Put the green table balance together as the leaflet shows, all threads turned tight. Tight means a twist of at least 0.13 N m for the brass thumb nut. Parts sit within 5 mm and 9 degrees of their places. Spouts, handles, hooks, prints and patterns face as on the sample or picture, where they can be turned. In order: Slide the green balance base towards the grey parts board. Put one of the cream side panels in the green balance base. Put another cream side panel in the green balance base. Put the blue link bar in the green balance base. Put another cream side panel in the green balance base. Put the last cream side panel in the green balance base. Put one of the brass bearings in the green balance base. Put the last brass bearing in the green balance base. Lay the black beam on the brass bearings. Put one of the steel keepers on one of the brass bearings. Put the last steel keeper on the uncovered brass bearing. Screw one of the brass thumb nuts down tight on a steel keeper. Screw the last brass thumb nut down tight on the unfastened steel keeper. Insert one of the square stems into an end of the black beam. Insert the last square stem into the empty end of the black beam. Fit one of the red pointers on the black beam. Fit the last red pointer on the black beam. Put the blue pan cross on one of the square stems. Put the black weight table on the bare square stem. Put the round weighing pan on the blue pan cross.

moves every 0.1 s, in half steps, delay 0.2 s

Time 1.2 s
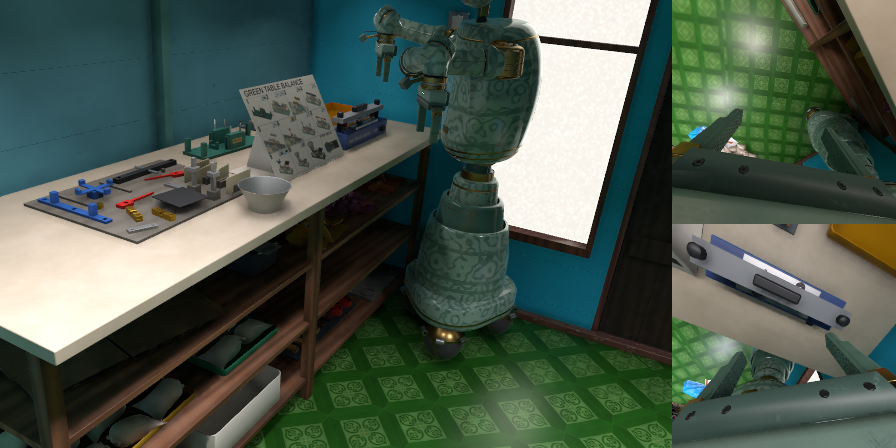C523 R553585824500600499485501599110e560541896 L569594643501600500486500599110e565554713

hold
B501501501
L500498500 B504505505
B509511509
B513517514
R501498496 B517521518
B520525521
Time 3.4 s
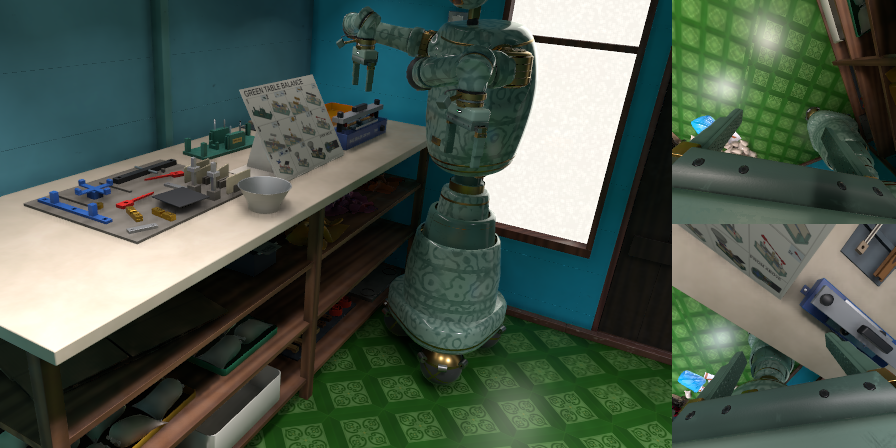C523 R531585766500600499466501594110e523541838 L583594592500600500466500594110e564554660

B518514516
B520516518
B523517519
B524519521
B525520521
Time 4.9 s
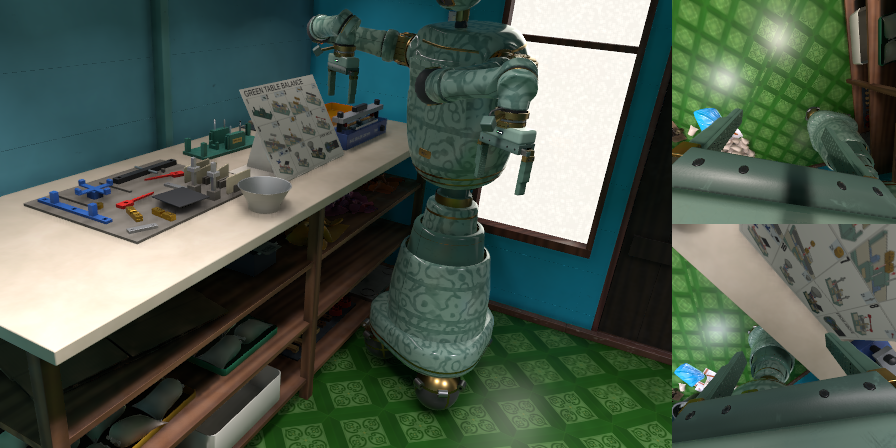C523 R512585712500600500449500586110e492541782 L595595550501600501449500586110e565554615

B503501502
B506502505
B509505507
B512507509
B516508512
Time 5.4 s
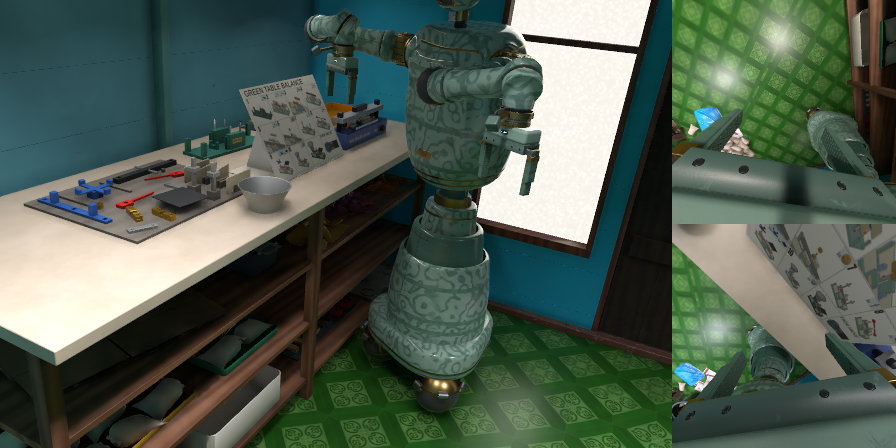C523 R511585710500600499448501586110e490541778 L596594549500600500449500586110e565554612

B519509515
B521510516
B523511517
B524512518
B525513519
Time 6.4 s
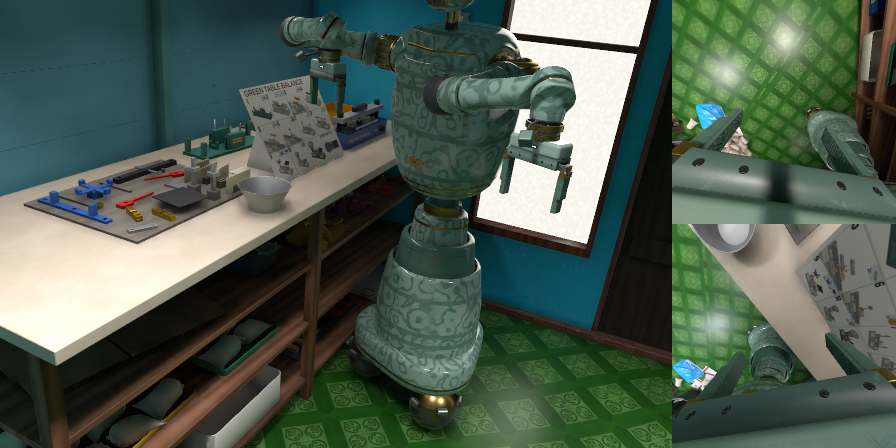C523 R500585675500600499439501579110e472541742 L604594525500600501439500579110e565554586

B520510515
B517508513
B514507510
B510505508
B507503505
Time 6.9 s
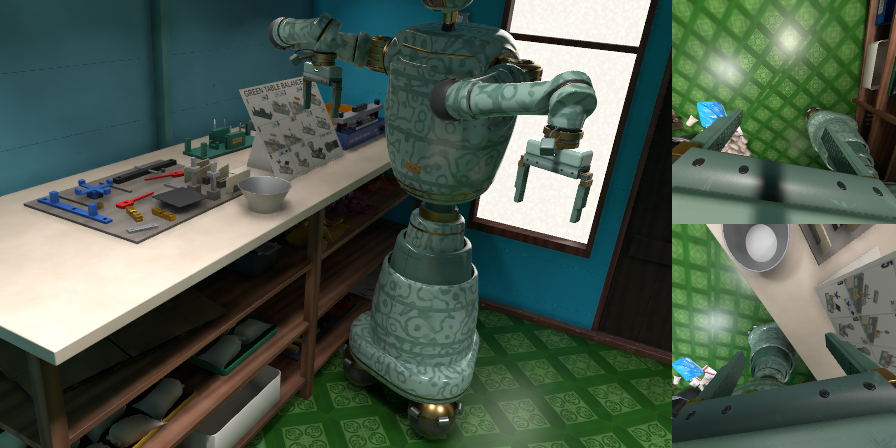C523 R497585659500600499434501575110e464541724 L608595515500600501434500575110e567554573

hold
hold
hold
hold
hold
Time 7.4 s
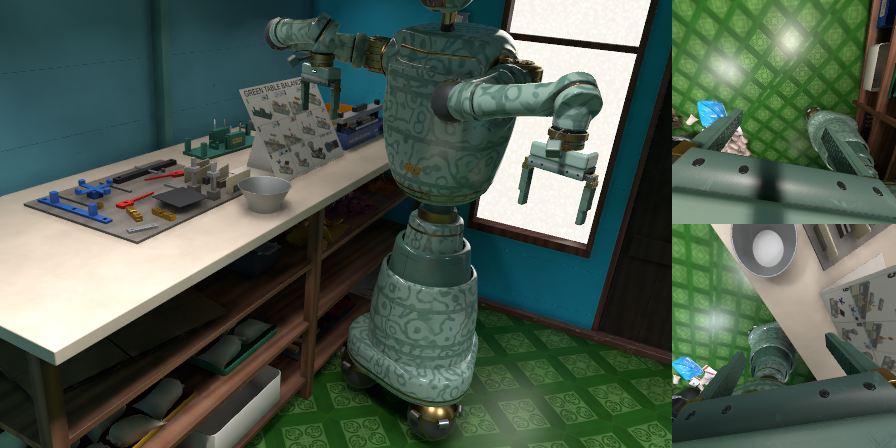C523 R496585655500600499433501575110e462541718 L609594513500600501433500575110e567554570

hold
hold
hold
E488500
E464501
E431501
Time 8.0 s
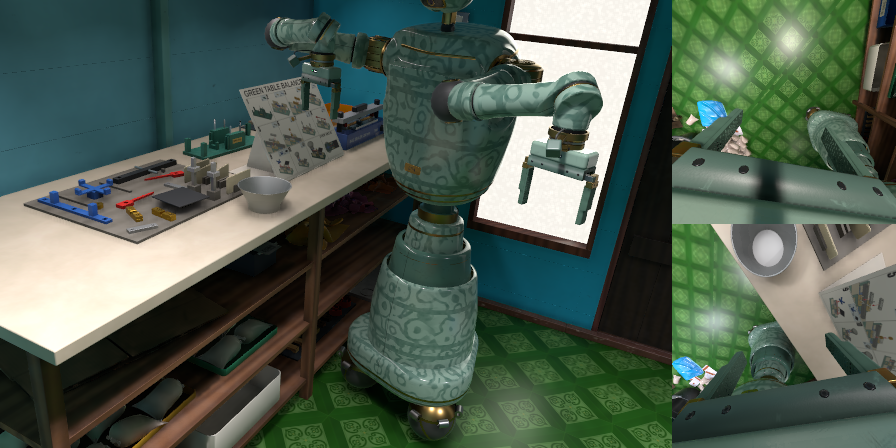C523 R496585655500600499433501575110e462541719 L610594513500600501433500575110e567554570

E397502
E370502
E354502
E349502
E356502
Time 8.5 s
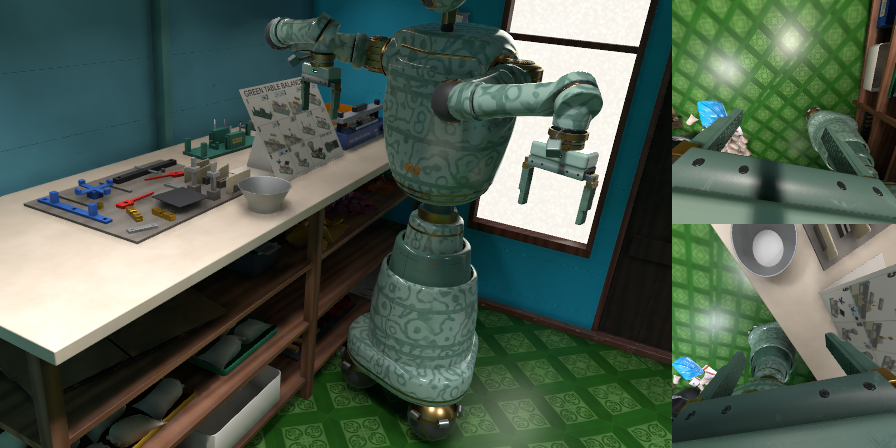C523 R496585655500600499433501575110e462541719 L610594513500600501433500575110e567554570

E375502
E404502
E441501
hold
hold
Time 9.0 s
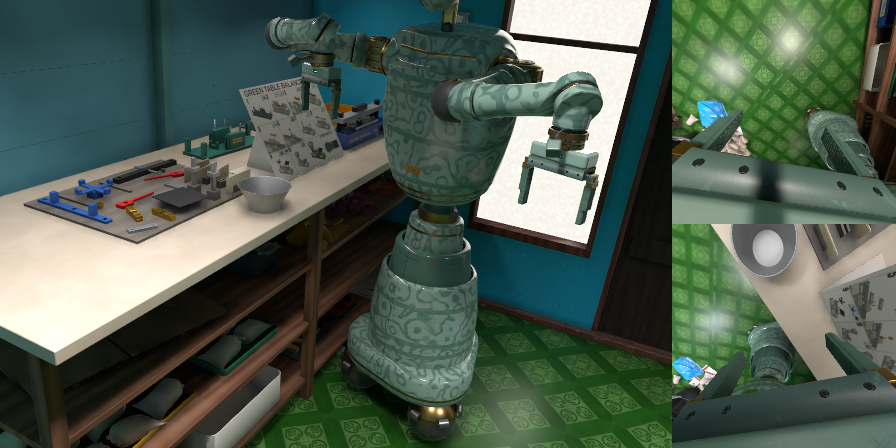C523 R496585655500600499433501575110e462541719 L610594513500600501433500575110e567554570

hold
hold
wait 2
R492496511500508500500
R482494525500520500500
R464488548500536500500
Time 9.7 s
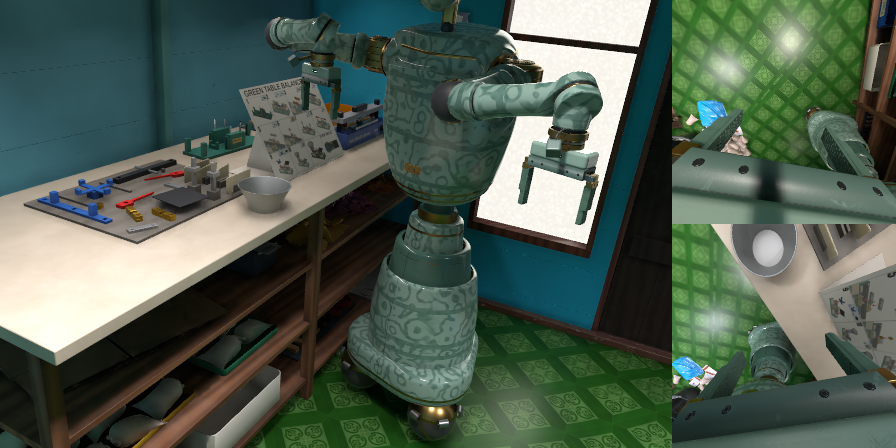C523 R496585655500600499433501575110e462541719 L610594513500600501433500575110e567554570

R449484570500552500500
R434478589500568500500
R426476600501578502500
R422474604503580501500
R422476604503580501500
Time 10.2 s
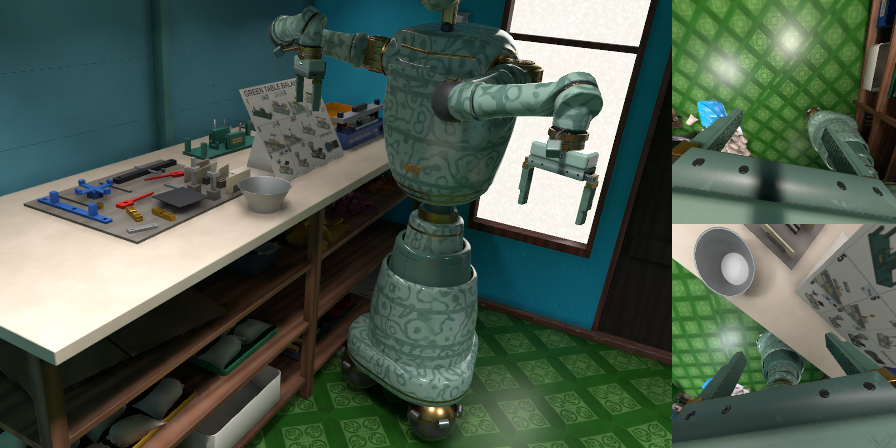C523 R485582669500600499465501594110e465542737 L610594513500600501433500575110e567554570

R422476604503582501500
R422476604503582501500
R422480604503580501500
R421484607501582502500
R421490607501582502500
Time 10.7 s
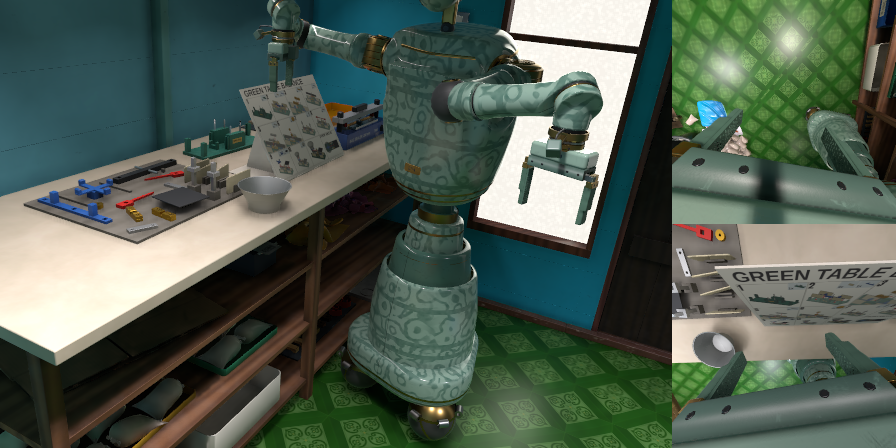C523 R465576696500600499536501593110e476545763 L610594513500600501433500575110e567554570

R422496604503582501500
R422508602503580501500
R425524598503576501500
R433546592504570503500
R438564584504564503500
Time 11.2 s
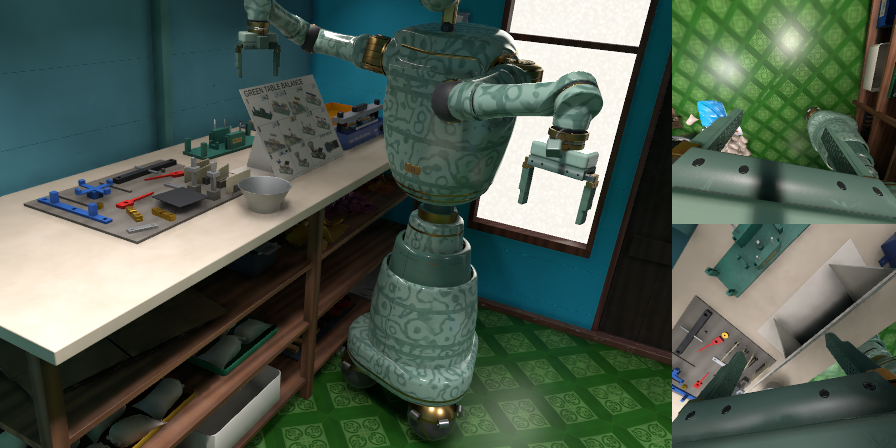C523 R444574722501600499589500545110e486549774 L610594513500600501433500575110e567554570

R443582580503560501500
R444592574503558501500e508518507 Le500500500
R446598574502556504500
R447594571502554504500
R451588566501550502500
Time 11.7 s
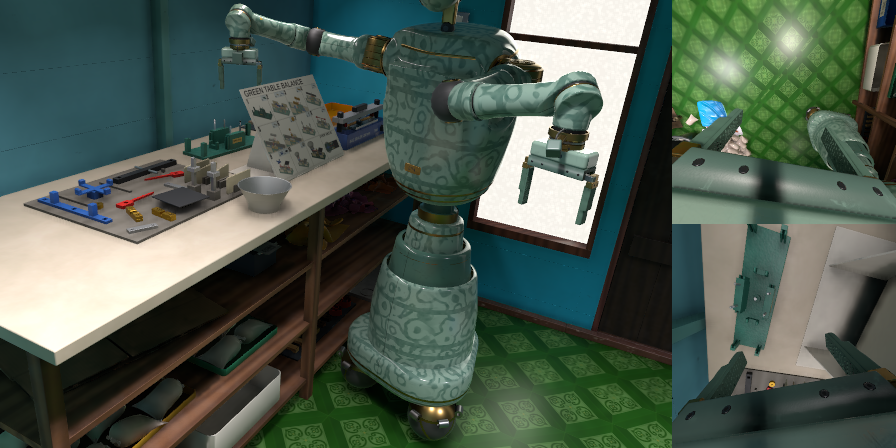C523 R428592744501600500599499488110e490552777 L610594513500600501433500575110e567554570

R459572555502542504500
R469552541502530504500
R480532526501518502500
R489516513501510502500
hold
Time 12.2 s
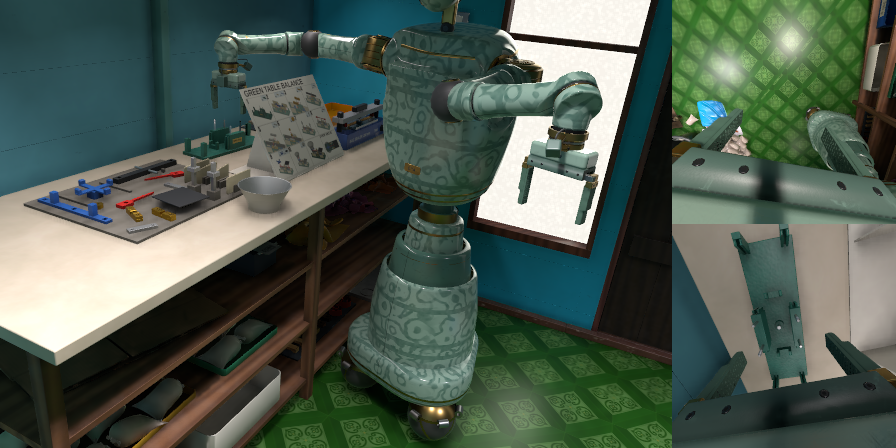C523 R417612759501600500586499450110e487553775 L609594513500600501433500575110e567554570

hold
hold
R502504499
R501512497
R500524496
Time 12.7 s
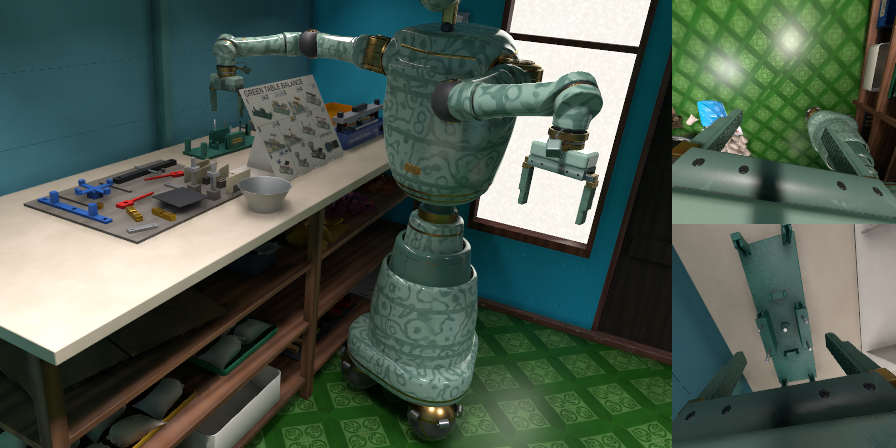C523 R415614760500600500584500446110e486553774 L610594513500600501433500575110e567554570

R500532496
R501536497
R500536500
R501536502
R501538502
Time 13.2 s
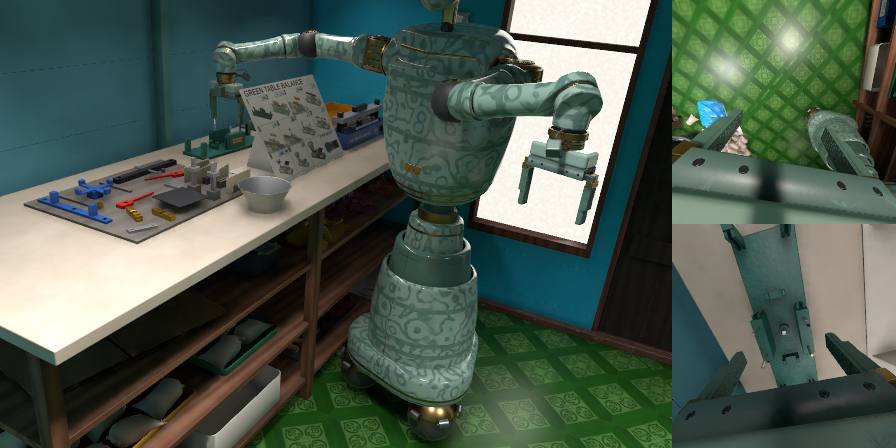C523 R415621759500600500584500446110e485553773 L610594513500600501433500575110e567554570

R502538499
R500536500
R501536502501498502500
R501532502
R503524501
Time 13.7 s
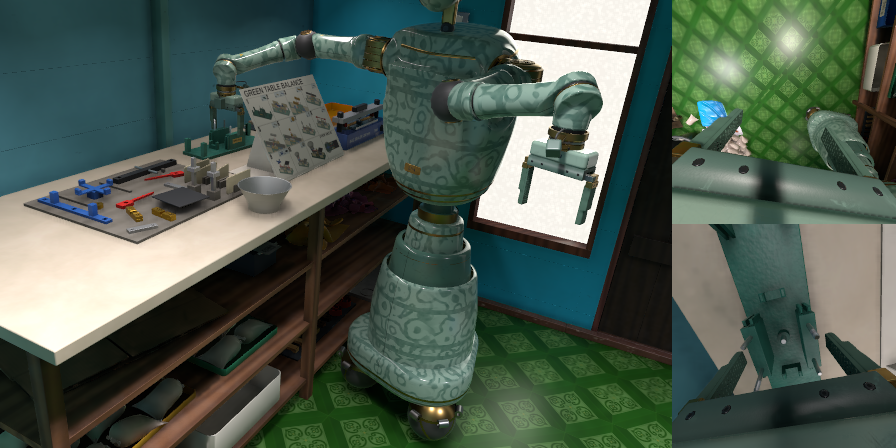C523 R415631759500600500584500446110e483553771 L610594513500600501433500575110e567554570

R500516500
hold
R500502500
hold
R503498501500500500460
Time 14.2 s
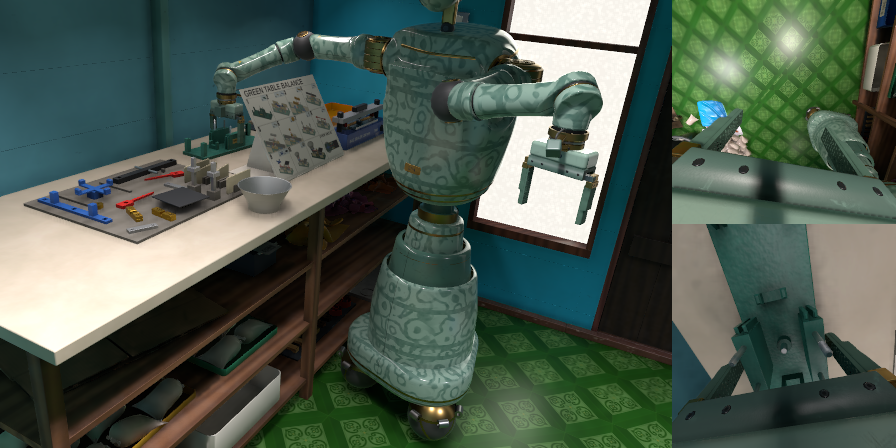C523 R415637759500600500584500446110e481554769 L610594513500600501433500575110e567554570

R500498500500500500460
R500498500500500500460
R500498500500500500490
R500498500500500500490
R500498500500500500490
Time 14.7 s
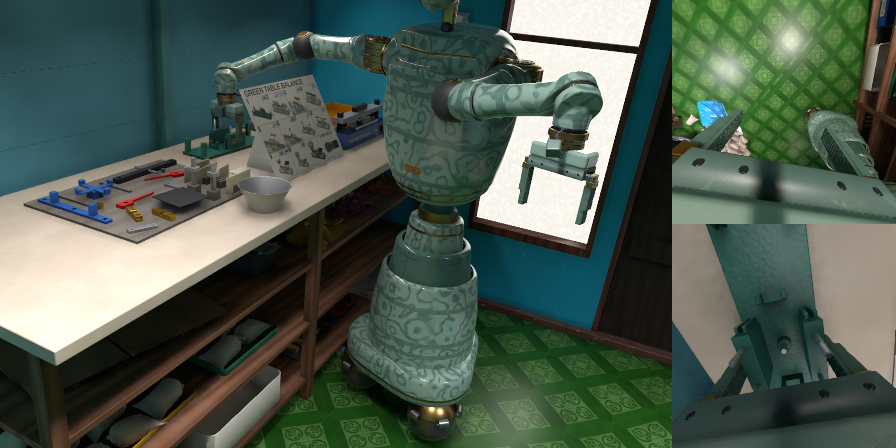C523 R415637759500600500584500446093e481554769 L610594513500600501433500575110e567554570

hold
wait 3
R501498493
R498498483500498500500
R496496466500496500500
R496496450499494503500
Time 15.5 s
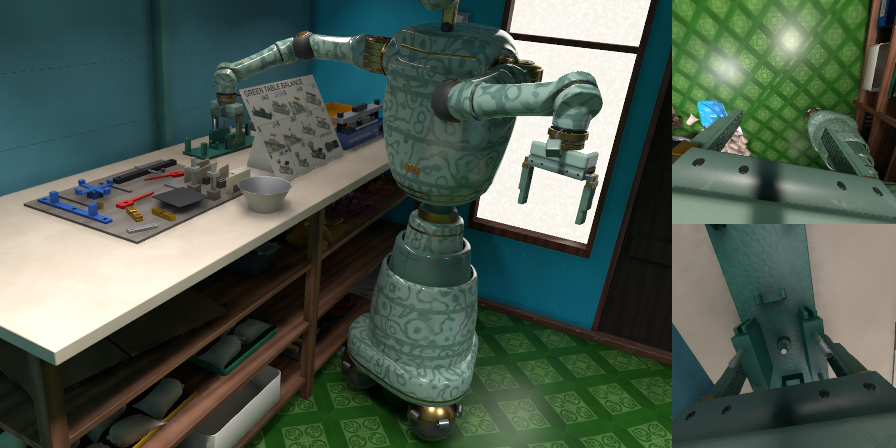C523 R415637759500600500584500446093e481554769 L609594513500600500433500575110e567554570

R495496435499492503500
R495494430498492501500
R492494434497492504500
R495494444497494504500
R497494459
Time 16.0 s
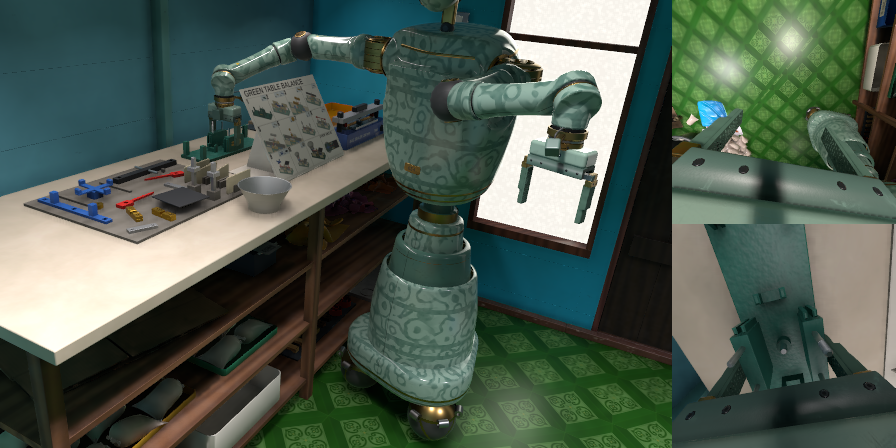C523 R415637749501600501586500449092e479554766 L609594513501600500433500575110e567554570

R497494472
R497494481497498504500
R498494488497498504518
hold
hold
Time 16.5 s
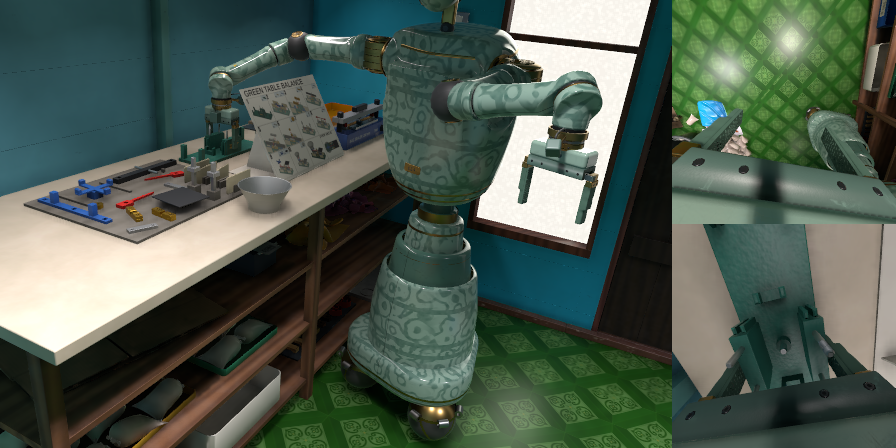C523 R414638742501600501588500452093e476554763 L609594513500600500433500575110e567554570

R500498500
R498500501500500500500
hold
hold
R503498501
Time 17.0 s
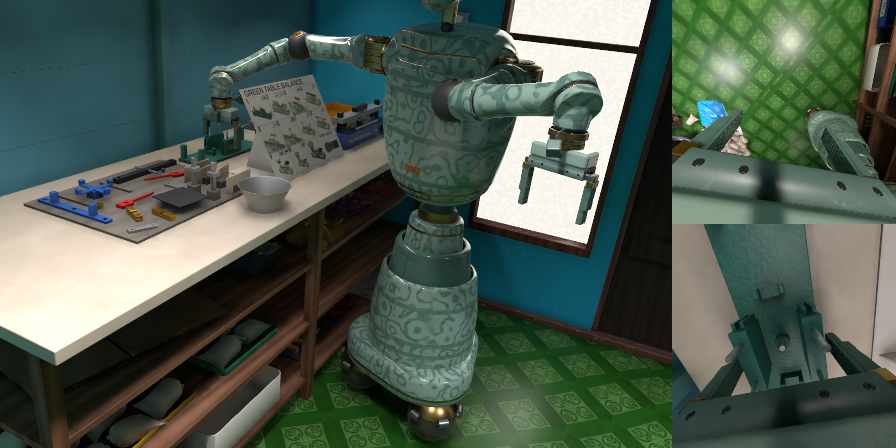C523 R414637741500600500588500453110e477554763 L610594513500600501433500575110e567554570

hold
hold
R500490500
R500480500
R500462500
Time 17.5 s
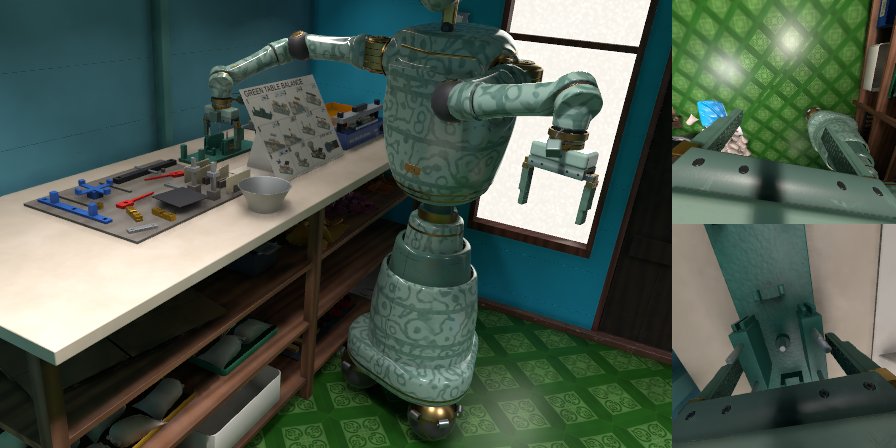C523 R414637741500600500588500452110e477554764 L610594513500600501433500575110e567554570

R500448500
R500434500
R500426500
R502430499
R502438499
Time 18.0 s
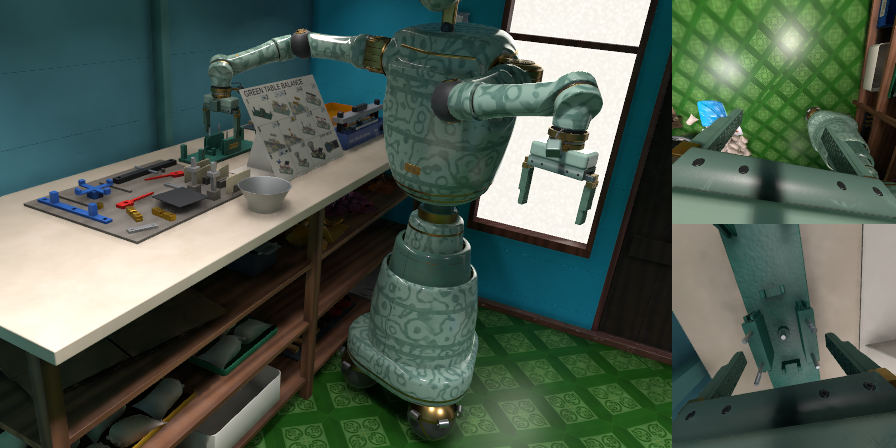C523 R414626741500600500588500453110e479552767 L610594513500600501433500575110e567554570

R500454500
R500470500
R500486500
hold
hold
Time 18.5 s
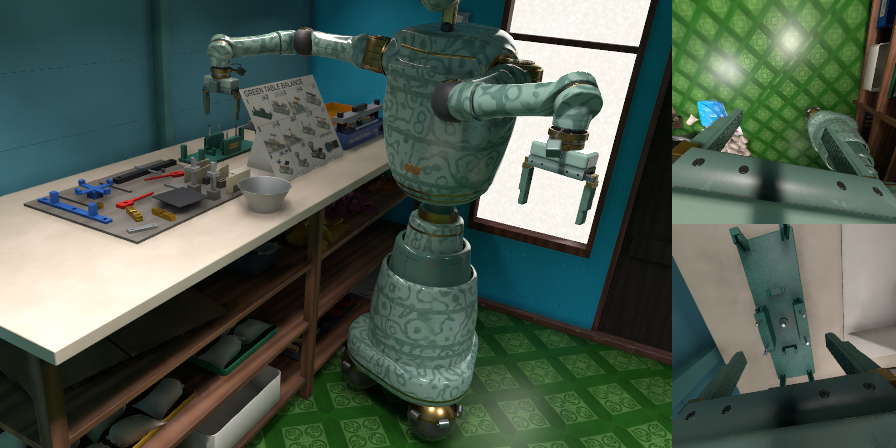C523 R414612741500600500588500453110e481551769 L610594513500600501433500575110e567554570

hold
R503494501 L501494502
R503480501e503484501 L503478501e508494503
R502462499498500501500e503470501 L503460501e514484504
R503452501e502464499 L503450501e516474505
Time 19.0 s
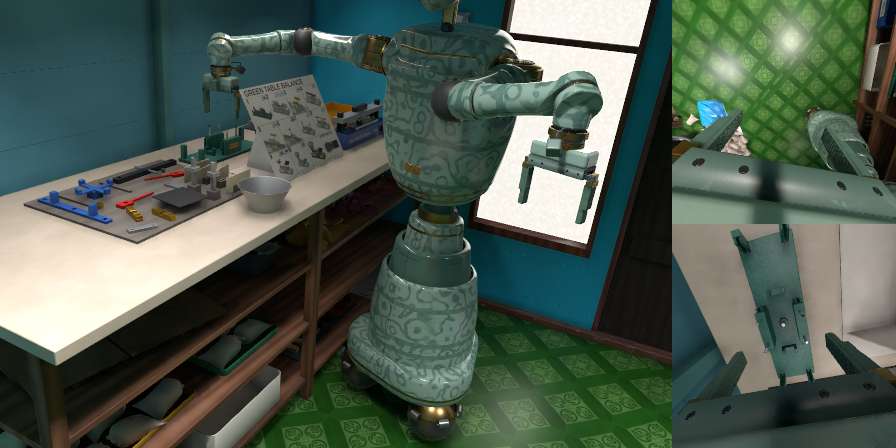C523 R414611741500600500588500453110e481551769 L609594513500600501433500575110e567554570

R503452501e502470499 L503454501e514472504
R500462500e500474496 L500462500e514476504
R499478498e499478494 L499478498e514488506
Le509500504
hold
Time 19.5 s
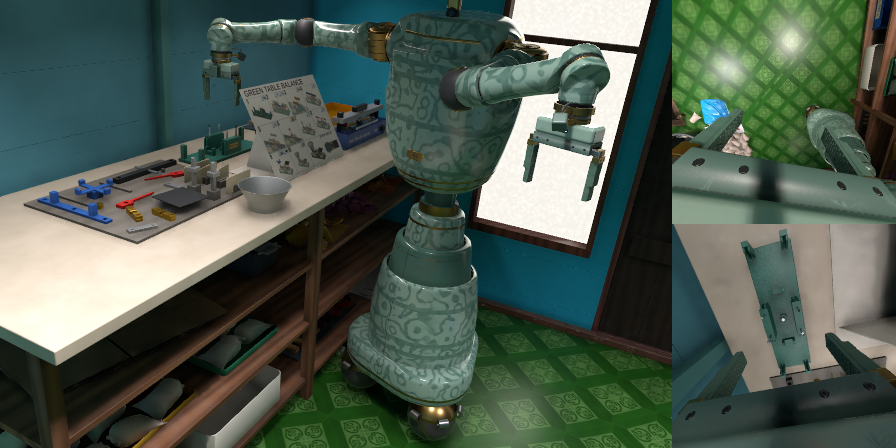C523 R414600741499600500588500453110e481543769 L610583513501600501433500575110e571548571

R500502500
hold
L501498502
B501500500
B503501500
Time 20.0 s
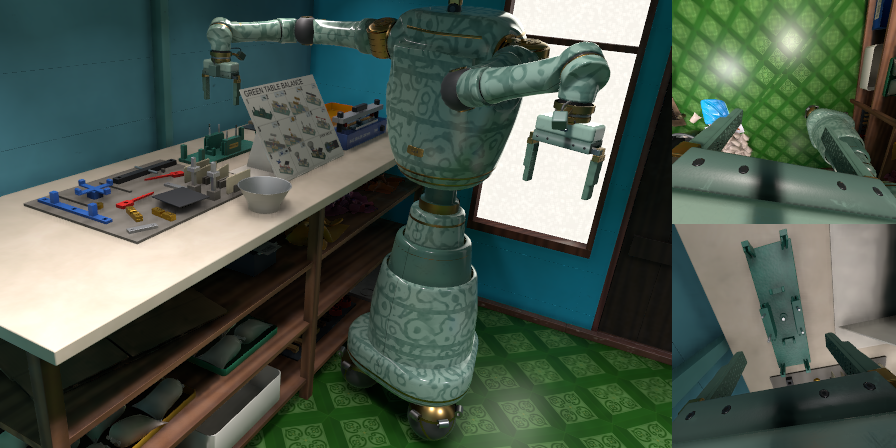C523 R414599741499600500588500453110e481542768 L609582513500600501433500575110e572548571

B507502501
B511504502
B516505502
B519506502
B522507503
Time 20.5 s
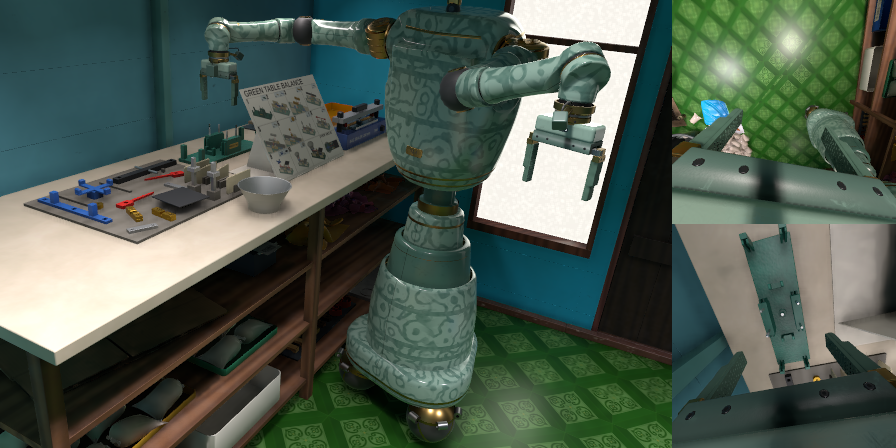C523 R412599737499600500588500453110e480542766 L608582510500600500433500574110e571548569

B524508503
B526509503
B528509504
B528509504
B529509504
